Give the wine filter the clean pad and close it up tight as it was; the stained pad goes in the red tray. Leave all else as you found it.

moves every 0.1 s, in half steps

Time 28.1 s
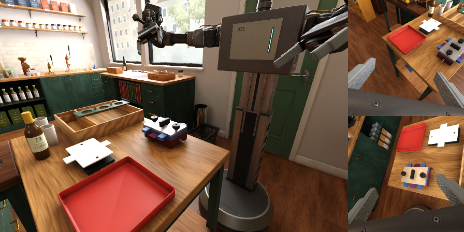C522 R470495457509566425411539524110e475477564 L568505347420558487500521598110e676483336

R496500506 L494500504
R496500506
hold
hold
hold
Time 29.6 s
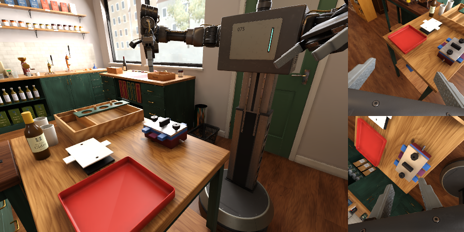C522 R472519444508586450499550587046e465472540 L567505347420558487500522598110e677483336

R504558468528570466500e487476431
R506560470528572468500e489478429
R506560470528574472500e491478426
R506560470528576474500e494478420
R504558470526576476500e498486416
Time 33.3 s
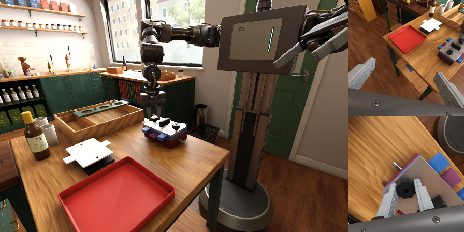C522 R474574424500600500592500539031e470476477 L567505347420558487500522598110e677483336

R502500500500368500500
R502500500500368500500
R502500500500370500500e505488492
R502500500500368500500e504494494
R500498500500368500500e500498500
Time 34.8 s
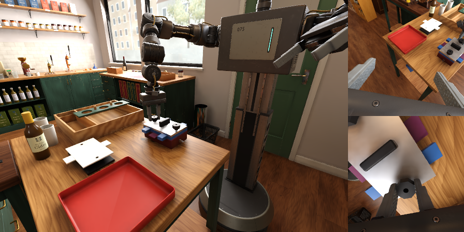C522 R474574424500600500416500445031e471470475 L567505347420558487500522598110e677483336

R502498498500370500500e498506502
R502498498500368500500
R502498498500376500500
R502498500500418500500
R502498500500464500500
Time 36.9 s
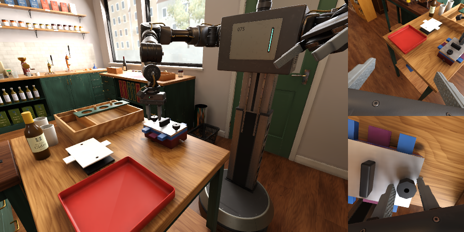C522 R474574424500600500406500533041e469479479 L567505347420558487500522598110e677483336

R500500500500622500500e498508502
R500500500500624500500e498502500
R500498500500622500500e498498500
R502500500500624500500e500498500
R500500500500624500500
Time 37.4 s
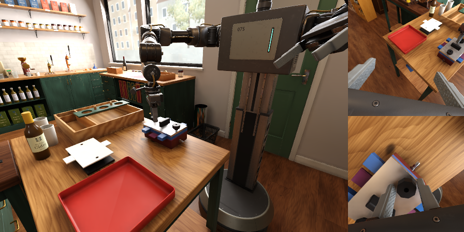C522 R474574424500600500480500598041e469480479 L567505347420558487500522598110e677484336

R500500500500624500500e500500500
R500500500500622500500e500502500
R500500500500622500500e500494496
R500500500500624500500e500500498
R500500500500622500500e500500498
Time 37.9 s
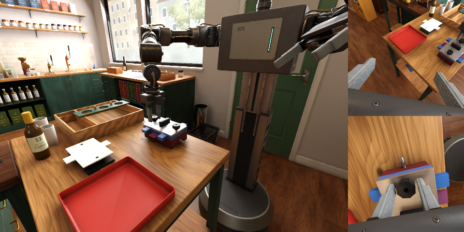C522 R474574424500600500574500567041e469480479 L567505347420558487500522598110e677483336

R500500500500624498500e500500500 Le500498500
R500500502500624498500
R500498502500624500500e500498500 Le502498500
R500500502500622500500
R502498500500622500500e500502500
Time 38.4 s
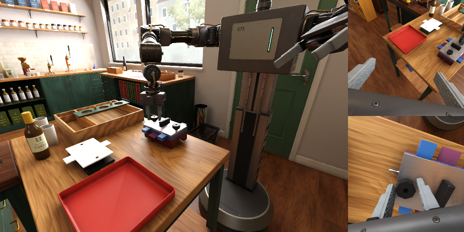C522 R474574424500600500595500470041e469481479 L567505347420558487500522598110e677483336

R500500500500616498500
R500500500500578500500
R500502500500534500500
hold
hold
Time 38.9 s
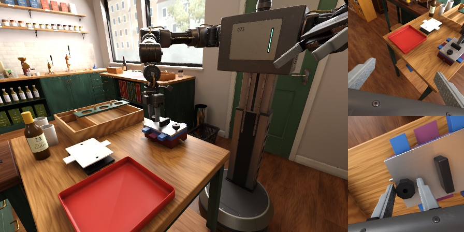C522 R474574424500600500565500424041e468483480 L567505347420558487500522598110e677483336

R500498500
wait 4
R500498500500500500460
R500498500500498500500
R500498500500490500500
R502500500500474500500
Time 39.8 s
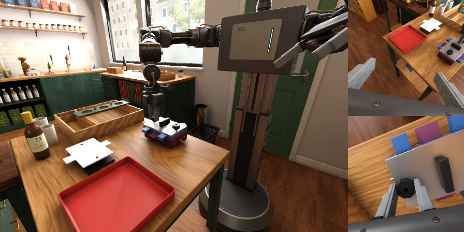C522 R474574424500600500567500426031e468483480 L567505347420558487500522598110e677483336

R502500500500438500500
R502500500500402500500
R502500500500380500500e502476494
R502500500500376500500
R502500500500376500500
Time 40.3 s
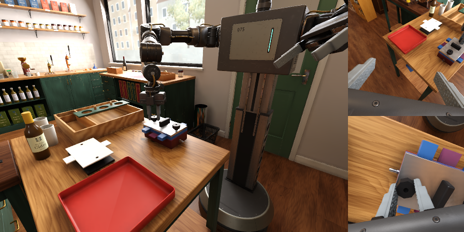C522 R474574424500600500600500494031e469479479 L567505347420558487500522598110e677483336

R502500500500378500500e505474490
R502500500500376500500
R500500500500376500500
R500500500500376500500
R500500500500376500500e507474489
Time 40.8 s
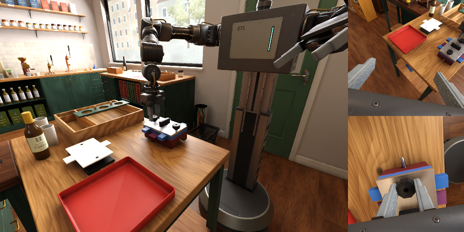C522 R474574424500600500557500582031e470473477 L567505347420558487500522598110e677483336

R500500498500376500500
R500500498500376500500e505488492
R500500498500378500500
R500500498500378500500e500502500
R500500498500376500500
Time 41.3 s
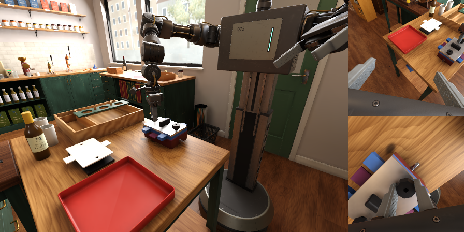C522 R474574424500600500457500590031e471470475 L567505347420558487500522598110e677483336

R500500498498378500500e496504506
R500500498498376500500
R500500498498376500500e496504506
R500500498498376500500
R502500498500376500500e496504506
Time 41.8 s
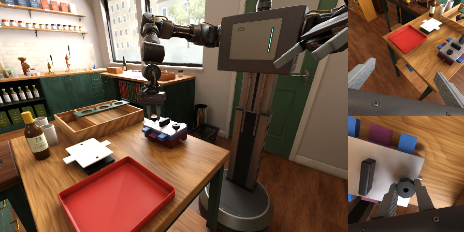C522 R474574424500600500400500509031e471470475 L567505347420558487500522598110e677483336

R502500498500376500500
R502500498500378500500e498506502
R502500498500376500500
R502500498500376500500e498506502
R502500498500376500500
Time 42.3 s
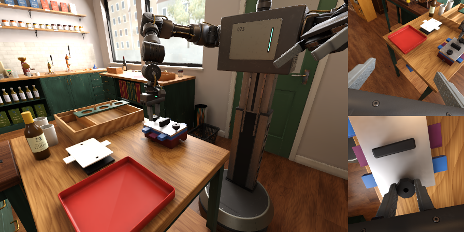C522 R474574424500600500442500419031e471470475 L567505347420558487500522598110e677483336

R502500498500386498500
R502500498500424498500
R502500498500466500500
R502500498500492500500
hold
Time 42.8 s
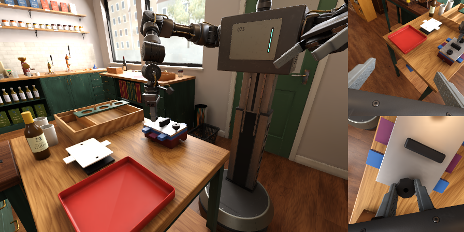C522 R474574424500600500493500400031e472468474 L567505347420558487500522598110e677483336

hold
R502500498500502500510
R502500498500504500500
R502500498500512500500
R500500500500528500500
R500500502500564500500
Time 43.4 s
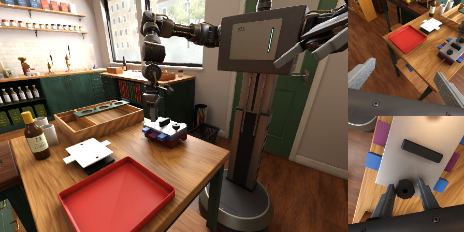C522 R474574423500600500485500401041e472469474 L567505347420558487500522598110e677483336

R500500502500598500500
R498500502500618500500
R498500502500622500500
R500500500500624500500e493520511
R502500500500624500500
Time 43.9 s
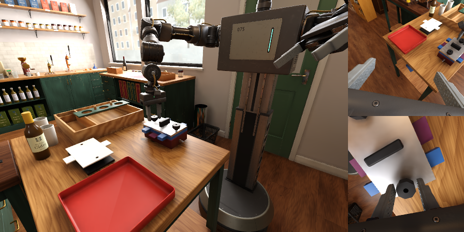C522 R474574424500600500412500452041e470474477 L567505347420558487500522598110e677483336

R500498500500624500500
R500500502500622500500
R500500500500624500500
R500502500500622500500
R500500500500624500500e498508502
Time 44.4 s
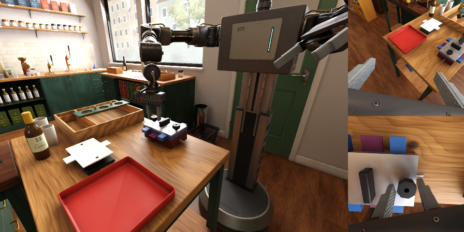C522 R474574424500600500414500552041e469480479 L567505347420558487500522598110e677483336

R500500500500624500500e498500500
R500498500500622500500e500496500 Le498502500
R500500500500622500500e500498500
R500500500500622500500
R500500500500624500500e500500500
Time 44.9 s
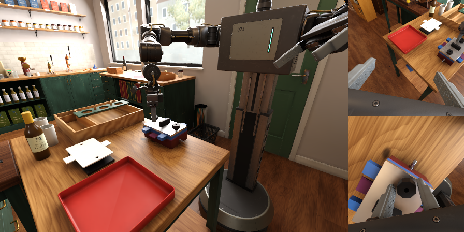C522 R474574424500600500501500600041e469480479 L567506347420558487500522598110e677484336

R500500502500624500500e500498500 Le500498500
R500498500500624500500e502488498
R502502502500622500500
R500498500500622500500e500498500
R500500500500622500500e502498500
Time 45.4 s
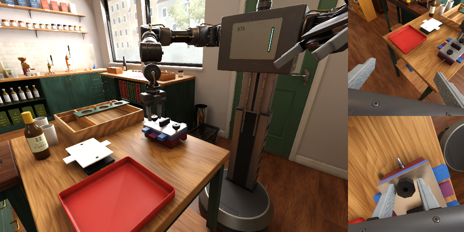C522 R474574424500600500587500550041e469480479 L567505347420558487500522598110e677484336

R500498498500622500500
R500500500500624500500e500500498
R500500502500624498500
R500498500500622500500e500506502
R500502502500616500500
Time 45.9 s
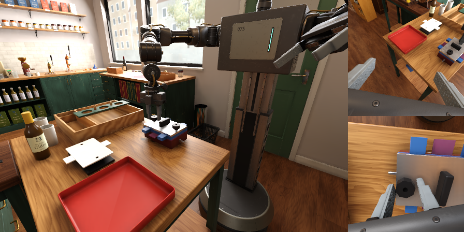C522 R474574424500600500587500450041e469481479 L567505347420558487500522598110e677484336

R500500500500576500500
R500500500500534498500
hold
R500500500500500500500
hold
hold
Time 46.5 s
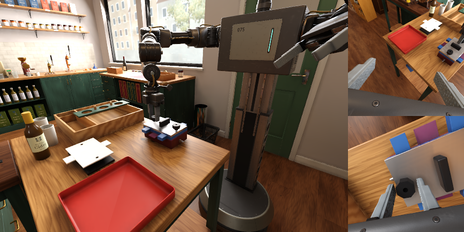C522 R474574424500600500565500424041e469483480 L567505347420558487500522598110e677484336

R500500500500500500460
R500500500500498500500
R500500500500488500500
R502500500500472500500
R502500500500438500500
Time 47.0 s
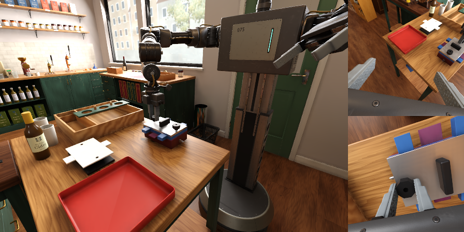C522 R474574424500600500574500433031e469483480 L567505347420558487500522598110e677484336

R502500500500404500500e502478494
R502500500500382500500
R502500500500376500500
R502500500500376500500
R502500500500376500500e503472492
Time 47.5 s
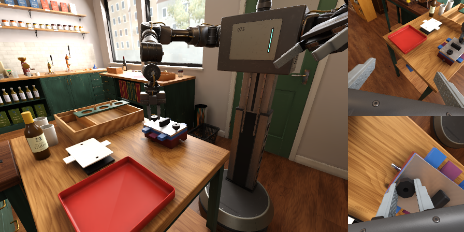C522 R474574424500600500597500524031e469478478 L567505347420558487500522598110e677484336

R500500500500376500500
R500500500500378500500
R500500500500378500500
R500500500500376500500e507476489
R500500500500376500500
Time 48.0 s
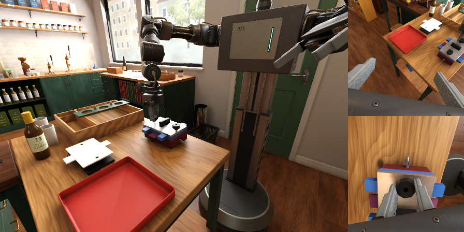C522 R474573424500600500528500596031e470472476 L567505347420558487500522598110e677483336

R500500500500376500500e504486496
R500500498500376500500
R500500498500376500500e500502500
R500500498500378500500
R500500498500378500500e498506502
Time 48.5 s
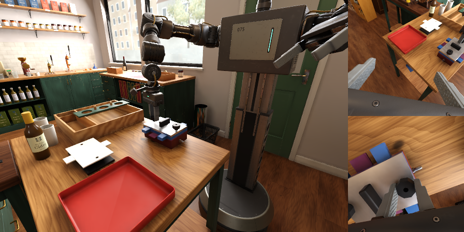C522 R474573424500600500432500573031e471470475 L567505347420558487500522598110e677484336

R500500498500376500500
R500500498500376500500e498506502
R500500498500376500500
R500500498500378500500e498504502
R500502498500376500500
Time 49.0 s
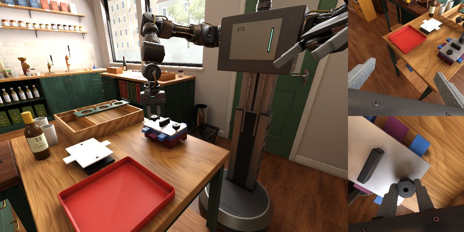C522 R474573424500600500402500479031e471470475 L567505347420558487500522598110e677484336

R502502498500376500500e498504502
R502502498500376500500
R502502498500376500500e498508502
R502502498500376500500
R502502498500384500500
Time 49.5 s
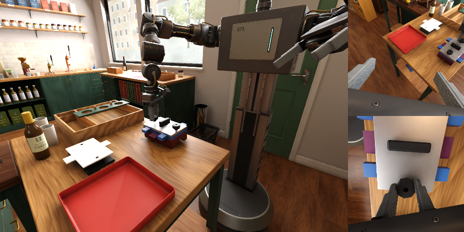C522 R474573424500600500469500405031e471470475 L567505347420558487500522598110e677484336

R502502498500424500500
R502502498500466500500
hold
hold
R500500500500500500500
hold
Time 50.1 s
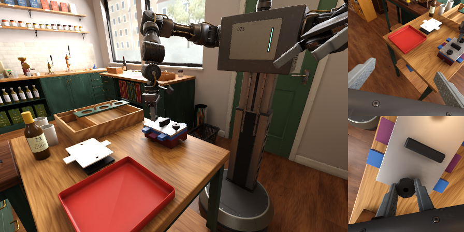C522 R474573424500600500493500400031e472468474 L567505347420558487500522598110e677484336

hold
hold
R502500498500502500510
R502502498500504500500
R502502498500512500500
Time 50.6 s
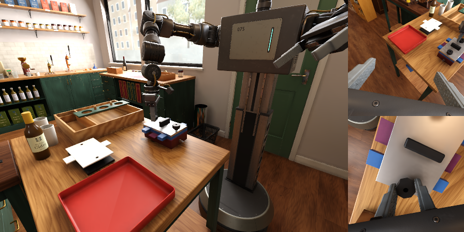C522 R474573424500600500492500400040e472468474 L567505347420558487500522598110e677484336

R502502498500526500500
R502500500500562500500
R500500500500596500500
R498500502500618500500
R498500502500622500500
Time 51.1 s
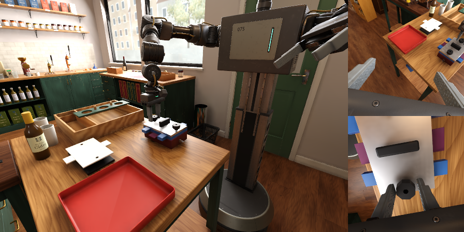C522 R474574424500600500431500427041e471472476 L567505347420558487500522598110e677484336

R500500500500624500500
R502500500500624500500
R500500500500624500500e495518508
R500500500500624500500
R500500500500622500500
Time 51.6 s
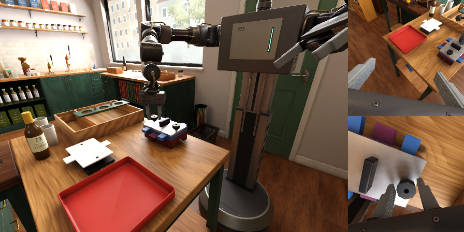C522 R474574424500600500401500512041e469477478 L567505347420558487500522598110e677484336

R500500500500624500500
R500500500500624500500e498506502
R500500500500624500500
R500498500500622500500e500496498 Le500498500
R502500502500622500500e500498500 Le500498500
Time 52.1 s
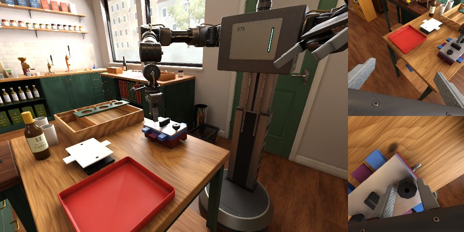C522 R474573424500600500470500595041e469480479 L567505347420558487500522598110e677484336

R500500502500622500500
R500502502500624500500e500500498 Le500500500
R498498500500624500500
R500498498500622500500e502492496
R502500500500624500500
